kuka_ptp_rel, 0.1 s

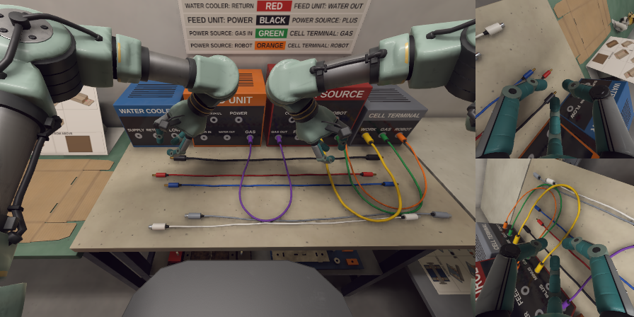R joints 115 22 -120 99 145 -133 26, 497 -249 171, 0 -65 -76, 0 76 -65, 28, tips 0 -22 147, 19 11 147, -19 11 147. L joints 112 12 -118 88 147 -134 25, 525 191 169, 2 64 -77, 2 77 64, 29, tips 0 23 147, 20 -11 147, -19 -11 147. Torso joints 340. Base. Head 0 45. Camera 109 3 528, 71 0 -71, 0 -100 0

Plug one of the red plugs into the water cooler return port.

R: PTP_REL {A1 -0.04, A2 0.21, A3 0.04, A4 0.09, A5 -0.13, A6 0.01, A7 -0.07}
R: GRIP(28.6)
L: PTP_REL {A1 0.03, A2 -0.21, A3 -0.05, A4 -0.13, A5 0.12, A6 -0.03, A7 0.04}
L: GRIP(29.4)
SET_base({forward 0.0, left 15.4, turn_left -0.05})
